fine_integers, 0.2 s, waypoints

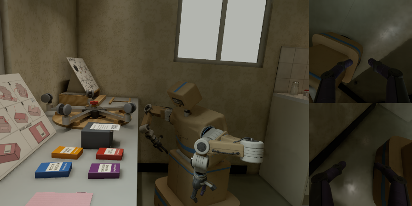R 54 -434 332, -65 5 -76, -15 97 20, 68, tips 0 -43 146, 0 42 146. L 285 389 481, -23 -20 -95, 90 34 -29, 36, tips 0 26 146, 0 -26 146. Base. Camera 909 1131 1125, -41 -89 -19, -91 41 6
5402,-43384,33178,2731,-24252,-1724,6782,0,-4264,14611,0,4178,14628,28495,38894,48052,-17033,-25095,4582,3571,0,2610,14572,0,-2622,14644,0,0,0

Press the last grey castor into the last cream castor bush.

12321,-40390,26485,-4990,-25821,-1215,7162,0,-4414,14607,0,4402,14619,28492,38886,48003,-17027,-25089,4588,3497,0,2665,14595,0,-2634,14640,-90,-5,8
